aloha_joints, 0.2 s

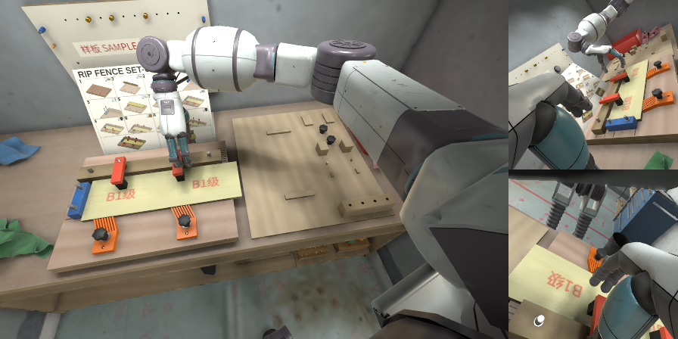R joints 91 28 -83 81 112 -97 -103, 646 -55 144, 1 -1 -100, -92 39 -2, 93, tips 21 1 154, 34 113 155, 9 114 155. L joints 84 77 -74 79 144 -74 -87, 636 513 240, 9 -34 -94, -22 91 -35, 119, tips 21 14 152, 30 -130 154, 6 -130 154. Torso joints 528. Base. Head -27 54. Camera 144 -31 654, 53 -27 -81, -46 -89 0
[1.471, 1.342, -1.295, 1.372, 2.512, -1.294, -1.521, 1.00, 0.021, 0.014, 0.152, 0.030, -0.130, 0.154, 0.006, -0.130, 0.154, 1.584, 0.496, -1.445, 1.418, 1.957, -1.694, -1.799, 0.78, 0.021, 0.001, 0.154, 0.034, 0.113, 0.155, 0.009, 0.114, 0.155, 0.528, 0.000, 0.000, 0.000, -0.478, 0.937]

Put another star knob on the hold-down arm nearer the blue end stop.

[1.475, 1.344, -1.293, 1.375, 2.511, -1.295, -1.519, 1.00, 0.021, 0.014, 0.152, 0.030, -0.130, 0.154, 0.006, -0.130, 0.154, 1.569, 0.648, -1.417, 1.498, 1.986, -1.622, -1.689, 0.62, 0.021, 0.011, 0.154, 0.034, 0.103, 0.155, 0.009, 0.103, 0.155, 0.527, 0.000, 0.000, 0.000, -0.477, 0.937]
